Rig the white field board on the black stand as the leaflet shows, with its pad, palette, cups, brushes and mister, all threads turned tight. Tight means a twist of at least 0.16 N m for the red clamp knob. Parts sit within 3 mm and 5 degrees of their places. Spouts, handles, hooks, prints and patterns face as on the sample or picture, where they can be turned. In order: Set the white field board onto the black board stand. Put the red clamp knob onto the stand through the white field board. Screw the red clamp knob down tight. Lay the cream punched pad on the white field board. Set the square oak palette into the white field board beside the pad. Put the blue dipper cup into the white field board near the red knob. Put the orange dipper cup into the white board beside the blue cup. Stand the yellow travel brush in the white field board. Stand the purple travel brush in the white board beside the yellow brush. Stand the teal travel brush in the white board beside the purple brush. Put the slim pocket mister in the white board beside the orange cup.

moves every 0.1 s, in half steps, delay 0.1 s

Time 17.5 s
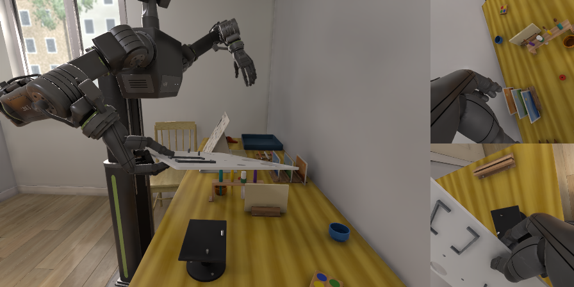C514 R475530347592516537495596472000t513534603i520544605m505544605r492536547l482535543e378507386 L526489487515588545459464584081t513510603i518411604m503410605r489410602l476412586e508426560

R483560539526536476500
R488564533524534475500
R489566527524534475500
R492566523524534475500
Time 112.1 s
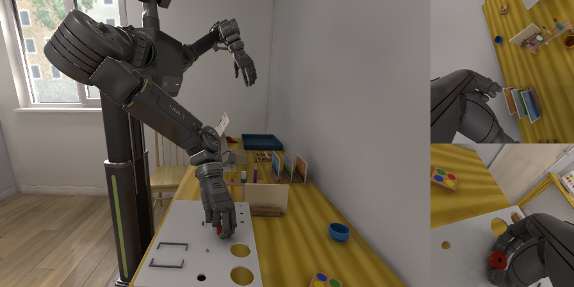C514 R502574354500600500537500407021t509521604i520555605m503554605r491536547l482535543e440481351 L526489487515588545459464584081t513510603i518411604m503410605r489410602l476412586e507425560

Rt501496500i500506500m500506500r500500502l500500502
Rt503497501i500505500m501507501r500499503l500499503
Ri500503500r500498504l500499505
Rt503500501m502501500r500499505
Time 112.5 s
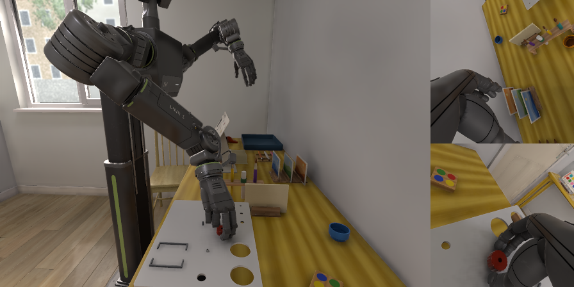C514 R502574354500600500537500407030t510517604i520560605m504560605r491535549l482534545e440481351 L526489487515588545459464584081t513510603i518411604m503410605r489410602l476412586e507425560

Rr500500503
Rr500501503l500500501
R498498503r500500502l500500501
hold
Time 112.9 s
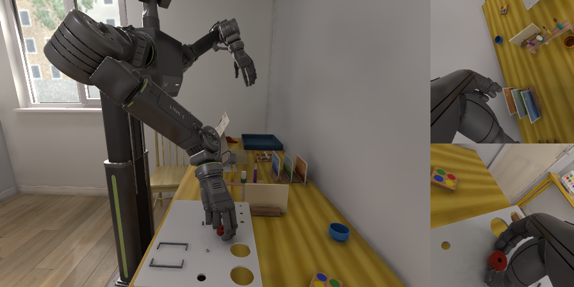C514 R502574354500600500537500407031t512517605i520561605m506561605r491535554l481534548e440481351 L526489487515588545459464584081t513510603i518411604m503410605r489410602l476412586e507425560

Rl501500501
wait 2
Rt500505500i500496500m500496500l500499501
hold
Rt500505500i500496500m500495500
Rt500505500i500496500m500495500
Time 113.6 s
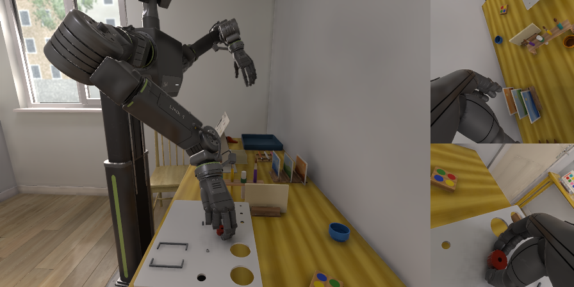C514 R502574354500600500537500407025t513521605i520558605m506558605r491534555l482533550e440481351 L526489487515588545459464584081t513510603i518411604m503410605r489410602l476412586e507425560

Rt500499500i500496500m500495500
Rt500499500i500496500m500501500
Rt501509497i499497499m500496498
Rt503527491i498490497m499488495r500500498l501500498
Rt504534486i498486495m499484493
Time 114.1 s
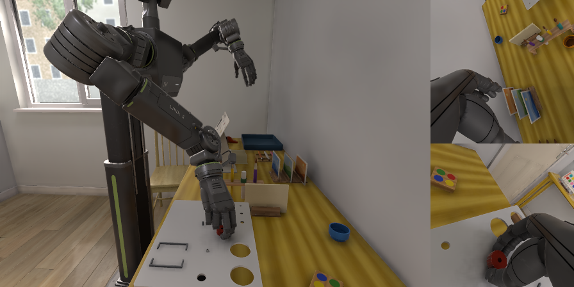C514 R502574354500600500536500407021t513521605i520554605m506556605r491534555l482533550e440481351 L526489486515588545459464584081t513510603i518411604m503410605r489410602l476412586e507425560

Rt504532486r500500498l501500498
Rr500500498l501500498
Ri497486495r500500498
Rt504532485i497485494m499484493r500500498l500500498
Rt505536481i497483493m499482491r500500498l500500498
R500498500500508500500t504532485i497485494m499484493r500500498
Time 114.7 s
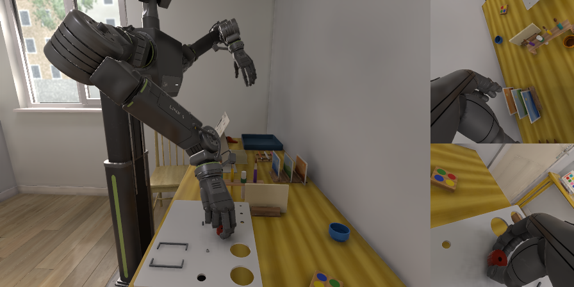C514 R502574354500600500537500407017t512524604i520554605m505555605r492534551l482533546e440481351 L526489487515588545459464584081t513510603i518411604m503410605r489410602l476412586e507425560

R500498500500524500500t505536481i497483493m499482491r500500498l500501498
R500498500500538500500t506539478i497481492m499480490r500501498
R500498500498546499500t508541476i497480491m500479489
R500498500498550499500i496481492r500501499l500501499
